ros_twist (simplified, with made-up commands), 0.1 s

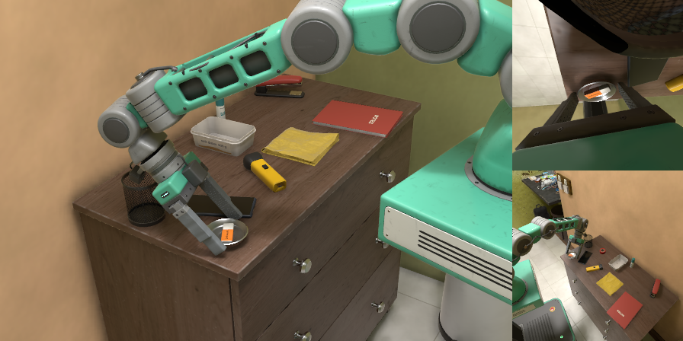R 462 245 739, -53 -32 -78, 52 -86 0, 90. Camera -249 813 1396, 64 -58 -51, -69 -72 -4

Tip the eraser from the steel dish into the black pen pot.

twist: {linear: {x: -0.004, y: -0.004, z: -0.005}, angular: {x: -0.09, y: 0.16, z: 0.00}}
gripper: {position: 0.090}
